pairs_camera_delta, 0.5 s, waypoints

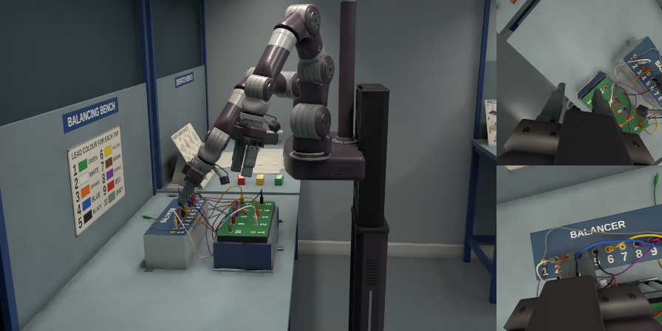R -208 105 1698, -50 82 28, 15 -24 96, 10. L -18 12 1436, -21 97 12, -49 -21 85, 50. Base. Camera 696, -2 -97 -24

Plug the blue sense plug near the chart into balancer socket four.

R: position x=+0 y=+23 z=+8 rotation rx=+1.2 ry=-1.6 rz=+0.2 grip=-10 | L: position x=+1 y=+0 z=+0 rotation rx=+0.1 ry=+0.0 rz=+0.0 | base forward=+0 left=+0 turn_left=+0.0
